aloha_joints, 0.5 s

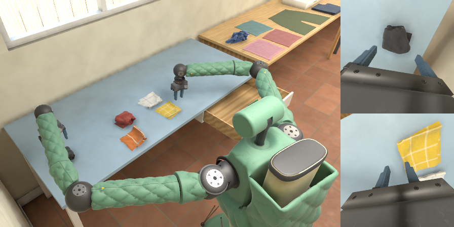R joints 99 33 -94 96 -81 88 -124, 806 -59 876, -1 5 -100, -12 99 5, 41. L joints 114 73 -106 77 95 -98 15, 756 762 940, 0 -1 -100, -20 98 -1, 105. Torso joints 460. Base. Camera -439 757 2031, 64 -39 -66, -52 -85 -1
[1.993, 1.274, -1.848, 1.339, 1.660, -1.709, 0.258, 0.96, 1.733, 0.568, -1.639, 1.677, -1.412, 1.528, -2.160, 0.37, 0.460, 0.000, 0.000, 0.000]

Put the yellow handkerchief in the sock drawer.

[1.994, 1.275, -1.848, 1.342, 1.660, -1.711, 0.260, 0.96, 1.702, 0.505, -1.628, 1.642, -1.418, 1.510, -2.218, 0.37, 0.461, 0.000, 0.000, 0.000]
